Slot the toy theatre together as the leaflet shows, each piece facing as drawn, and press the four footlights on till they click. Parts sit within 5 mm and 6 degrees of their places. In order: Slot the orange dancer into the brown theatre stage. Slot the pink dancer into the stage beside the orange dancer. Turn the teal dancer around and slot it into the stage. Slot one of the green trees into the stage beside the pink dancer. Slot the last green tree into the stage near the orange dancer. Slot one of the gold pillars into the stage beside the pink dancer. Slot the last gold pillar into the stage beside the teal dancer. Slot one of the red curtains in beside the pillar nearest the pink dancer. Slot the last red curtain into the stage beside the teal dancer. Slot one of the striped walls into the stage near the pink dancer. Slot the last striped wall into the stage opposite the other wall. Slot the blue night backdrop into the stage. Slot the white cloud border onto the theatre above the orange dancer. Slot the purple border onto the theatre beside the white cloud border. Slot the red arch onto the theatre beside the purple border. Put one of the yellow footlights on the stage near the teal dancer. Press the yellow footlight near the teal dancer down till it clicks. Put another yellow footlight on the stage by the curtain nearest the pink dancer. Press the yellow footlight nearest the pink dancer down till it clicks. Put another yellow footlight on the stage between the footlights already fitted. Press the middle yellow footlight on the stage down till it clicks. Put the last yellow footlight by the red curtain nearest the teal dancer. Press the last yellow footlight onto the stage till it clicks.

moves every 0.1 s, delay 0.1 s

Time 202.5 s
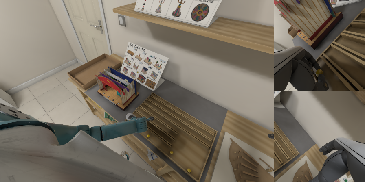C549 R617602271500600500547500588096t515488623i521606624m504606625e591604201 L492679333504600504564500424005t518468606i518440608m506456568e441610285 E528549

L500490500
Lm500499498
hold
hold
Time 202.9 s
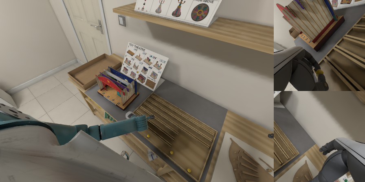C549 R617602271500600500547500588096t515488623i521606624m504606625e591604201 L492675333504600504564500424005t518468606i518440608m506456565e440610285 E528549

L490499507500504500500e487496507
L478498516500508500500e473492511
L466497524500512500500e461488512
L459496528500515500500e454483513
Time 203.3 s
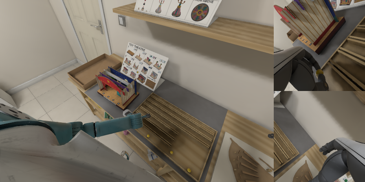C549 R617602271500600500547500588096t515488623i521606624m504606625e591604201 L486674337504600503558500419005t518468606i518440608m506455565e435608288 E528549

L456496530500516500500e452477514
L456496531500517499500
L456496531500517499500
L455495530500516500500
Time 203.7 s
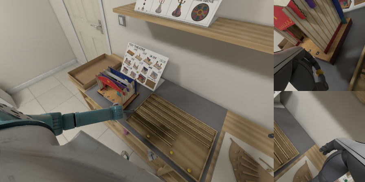C549 R617601271500600500547500588096t515488623i521606624m504606625e591604201 L467673350505600502536500407005t518468606i518440608m506455565e415599294 E528549

L455495531500516500500
L458496531500516500500e475469513
L471499529500513500500
L487502527500508500500
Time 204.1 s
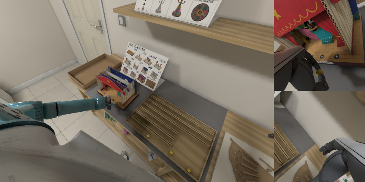C549 R617602271500600500547500588096t515488623i521606624m504606625e591604201 L449671364505600501513500401005t518468606i518440608m506455565e402586298 E528549

L502504523500504500500
L509505518
L508504510
hold
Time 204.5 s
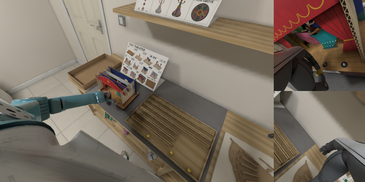C549 R617602271500600500548500588096t515488623i521606624m504606625e591604201 L449673373505600500508500400005t518468606i518440608m506455565e405586303 E528549

hold
hold
L503500505
L505500509
L507500511
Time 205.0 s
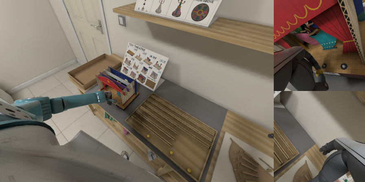C549 R617602271500600500547500588096t515488623i521606624m504606625e591604201 L450673374505600500508500400005t518468606i518440608m506455565e407586304 E528549

L507501511
L505502508
L503503504
L501504501
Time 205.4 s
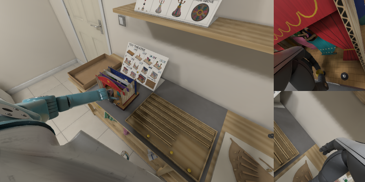C549 R617602271500600500548500588096t515488623i521606624m504606625e591604201 L453673378505600500508500400005t518468606i518440608m506455565e411588306 E528549

L500504501t499498499i501503499
Lt500499500i500501500
L500501500t500501500i500499500
Lt500502500i499498500
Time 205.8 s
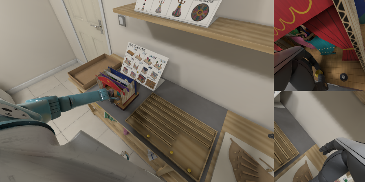C549 R617602271500600500547500588096t515488623i521606624m504606625e591604201 L453675379505600500508500400005t518468606i518440608m506455565e412589306 E528549

Lt500503501
Lt500503501i500497500
Lt500502500i500497500m500500502
Lm500501505
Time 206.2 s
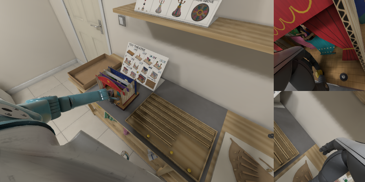C549 R617602271500600500547500588096t515488623i521606624m504606625e591604201 L453675379505600500508500400009t518471607i518438608m506455565e412589306 E528549

L500499500t500500499m500500506
L500495500m500500506
L499491499m500500505
L498490499
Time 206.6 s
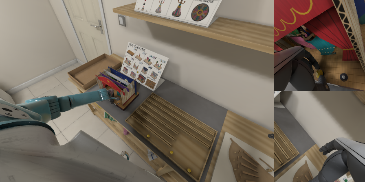C549 R617602271500600500547500588096t515488623i521606624m504606625e591604201 L453674379505600500508500400011t518471606i518435608m506456571e412588306 E528549

L498491500
L499495500m500500501
L500498500
hold
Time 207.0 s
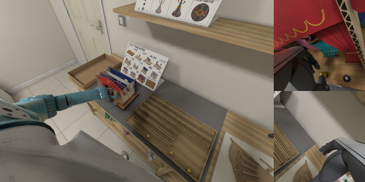C549 R617602271500600500547500588096t515488623i521606624m504606625e591604201 L452671378505600501508500400010t518471606i518435608m506456574e409586306 E528549

hold
Lt500497500i500503500
Lt500495500i500505500
Li501505500
Li501505500
Lt500498500i501505500
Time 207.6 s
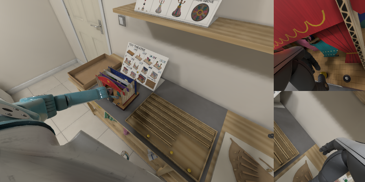C549 R617602271500600500547500588096t515488623i521606624m504606625e591604201 L452670378505600500508500400005t518468606i518439608m506456574e409586306 E528549

Li500505500
Lt500498500i500505500
Lt500497500i501505500
Lt500497500i501504499
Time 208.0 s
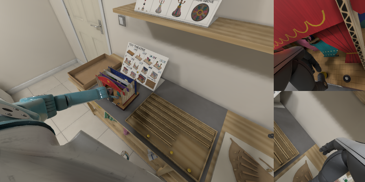C549 R617602271500600500547500588096t515488623i521606624m504606625e591604201 L452670378505600500508500400000t518465606i519445608m506456574e409586306 E528549

Lt500497500i500503499
Lt500497500
L500503500t500496500
L500507500t500495500
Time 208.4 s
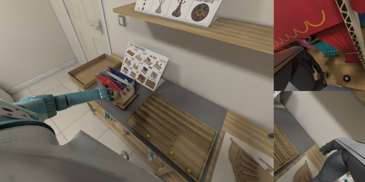C549 R617602271500600500547500588096t515488623i521606624m504606625e591604201 L452671378505600500508500400000t518462607i519448608m506456574e409586306 E528549

L500508499t500500499
L500508499t501497498i501504498m500500499
L500510499t501492495i502509495m500500497
L499511498t502487492i503513492
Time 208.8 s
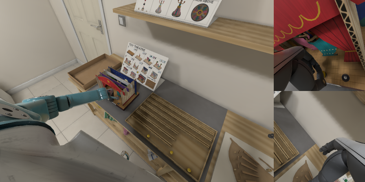C549 R617602271500600500548500588096t515488623i521606624m504606625e591604201 L453673379506600501508501400000t518460605i519449607m506456574e411588306 E528549

Lt502487493m500500497
L497508498m500500497
Lm500500497
Lm500500497
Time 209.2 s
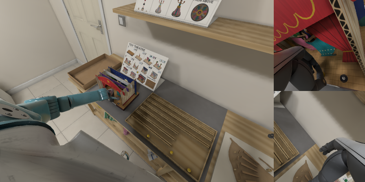C549 R617602271500600500547500588096t515488623i521606624m504606625e591604201 L453674379506600501508501400000t518460605i520450606m507456570e412588306 E528549

L496505497
L495497496t501492496i501506496m500501500
L493489493t500503500i499494500m500500502
L489487485t499510501i498486501m500500506e478486495
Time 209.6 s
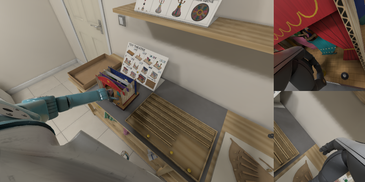C549 R617602271500600500547500588096t515488623i521606624m504606625e591604201 L452672377505600500508500400000t518460605i521450606m507457568e410588305 E528549

L483491474t499503501i497494502m500500506
L486488470500504500500t500506501i498494501
L494482471500509501500t500508501i499493500
L506476477500514501500t500510502i499491500
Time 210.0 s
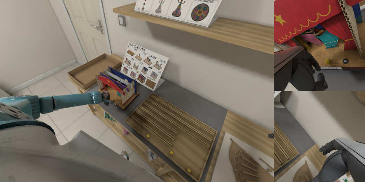C549 R617602271500600500547500588096t515488623i521606624m504606625e591604201 L447667367505600501504501400002t518466606i518440608m507457574e400581301 E528549

L516471483500517502500
L520469486500518502500t499503499
L521469486500518502500t500501499
L520469485500518502500
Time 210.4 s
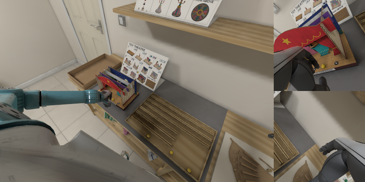C549 R617602271500600500548500588096t515488623i521606624m504606625e591604201 L453654359502600501479501402015t517475607i517432608m507457574e392571302 E528549

L520469486500519502500
L521472486500519502500
L521477486500518502500
L520491486501518501500
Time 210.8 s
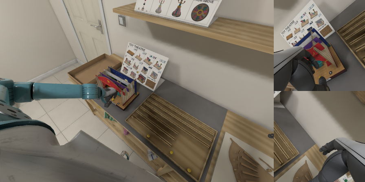C549 R617602271500600500548500588096t515488623i521606624m504606625e591604201 L462642353499600501453501412015t517475607i517432608m507457574e390563304 E528549

L520505486501518501500
L521512485501518501500
L521513486501518501500
L520514485501518501500
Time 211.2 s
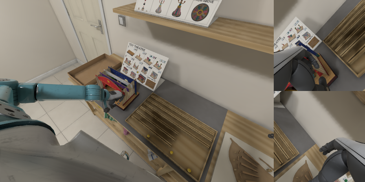C549 R617602271500600500548500588096t515488623i521606624m504606625e591604201 L471643346497600504431501428015t517475607i517432608m507457574e391565305 E528549

L520513486502518501500
L520513486502518501500
L520513485501518501500
L520513485501518501500
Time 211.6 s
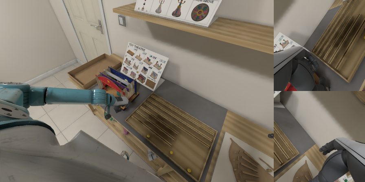C549 R617602271500600500548500588096t515488623i521606624m504606625e591604201 L479649340497600507414501449015t517475607i517432608m507457574e396571306 E528549

L520513486502518501500
L520513486502518500500
L520513485502518499500e515506510
L520513485502518499500
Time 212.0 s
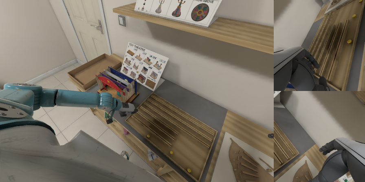C549 R617602271500600500548500588096t515488623i521606624m504606625e591604201 L488655334499599510403501475015t517475607i517432608m507457574e401575309 E528549

L519513486502518500500
L520513486502518500500
L520513485502518500500
L520514485502518500500
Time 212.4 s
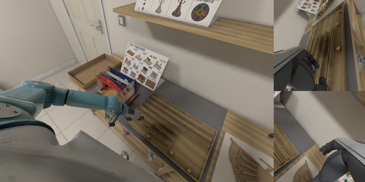C549 R617601271500600500548500588096t515488623i521606624m504606625e591604201 L497660328502599514400502502015t517475607i517432608m507457574e409577314 E528549

L520513485502518500500
L519513486502518500500
L519513486502518500500
L520513485502518500500
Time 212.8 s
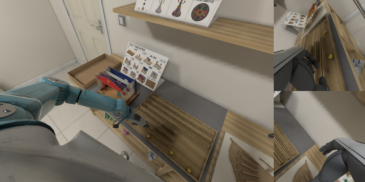C549 R617601271500600500548500588096t515488623i521606624m504606625e591604201 L506666321506599516404502529015t517475607i517432608m507457574e420579319 E528549

L520513485502518500500
L519513486502518500500
L518512488502517499500e532500507
L515510490502514500500e524503502
